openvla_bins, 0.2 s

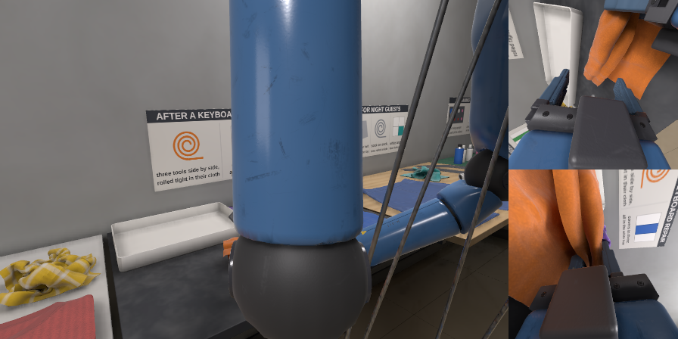R 81 191 769, -50 2 87, -13 -99 -5, 32. L -10 149 674, -33 60 73, 40 79 -47, 85. Base. Camera 388, -4 -98 -20

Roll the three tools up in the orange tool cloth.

128 128 128 128 128 128 81 127 127 134 104 132 114 247 128 128 128
